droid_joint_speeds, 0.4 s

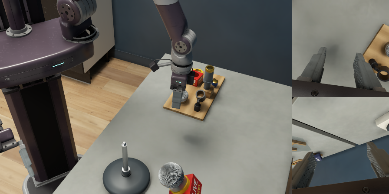R joints -1 23 24 122 -2 -35 1, 510 -174 230, 72 4 -69, -5 100 0, 94. L joints 33 29 29 93 6 30 11, 393 394 165, 2 -5 -100, -76 65 -5, 52. Torso joints 853. Base. Camera 1093 -115 921, -66 36 -66, 48 88 0

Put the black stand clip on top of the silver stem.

[0.00, 0.00, 0.00, 0.00, 0.00, 0.00, 0.00, 0.00, 0.52, 0.34, -0.11, -0.31, 0.03, 0.11, 1.38, 0.45, 0.000, 0.000, 0.000, 0.000]
